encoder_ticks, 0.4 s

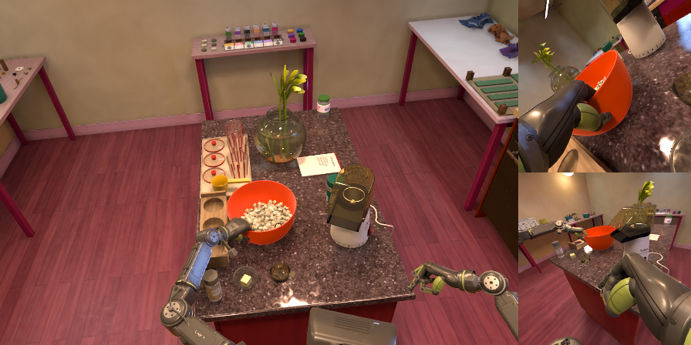R joints 70 70 -57 104 134 -59 -1, 428 -183 1144, -32 66 -68, 79 58 19, 0, tips 21 44 80, 18 47 124, 6 44 75, -10 40 66, -23 39 60. L joints 60 63 -54 70 110 -43 -45, 621 407 1017, 35 -17 -92, -78 49 -39, 0, tips 16 -42 123, 20 -56 125, 6 -51 125, -12 -47 121, -27 -50 109. Torso joints 452. Base. Camera -341 28 2267, 71 23 -66, 24 -97 -7
2839,2842,1395,3230,3569,1380,2036,0,21,44,80,18,47,124,6,44,75,-10,40,66,-23,39,60,2735,2766,1438,2843,3303,1554,1532,0,16,-42,123,20,-56,125,6,-51,125,-12,-47,121,-27,-50,109,452,0,0,2048

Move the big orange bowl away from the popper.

2839,2842,1395,3230,3569,1380,2036,0,21,44,80,17,48,124,6,43,75,-10,40,66,-22,39,61,2735,2767,1442,2845,3304,1553,1532,0,12,-77,102,19,-35,114,5,-40,120,-11,-44,120,-25,-48,108,452,0,0,2048
